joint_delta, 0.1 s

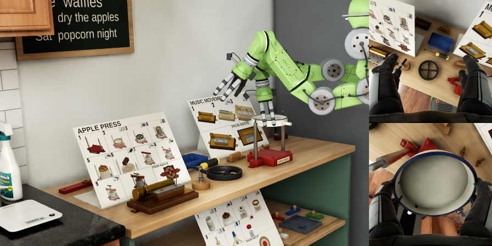R joints -29 15 76 12 58 -147 152, 505 30 187, -12 -9 -99, 44 -90 3, 126, tips 19 -70 146, 18 88 137, -18 91 136, -18 -73 145. L joints 12 -12 76 79 52 -132 133, 575 286 336, 61 7 -79, 9 -100 -1, 126, tips 18 74 147, 18 -74 147, -18 -74 147, -18 74 147. Torso joints 815. Base. Camera -309 2028 592, 52 -83 -19, -85 -52 -4

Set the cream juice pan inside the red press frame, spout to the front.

R499484420551443578447500t500531504i500458513m500457514r500560502 L500498501502501500500500t500501500 B500500500
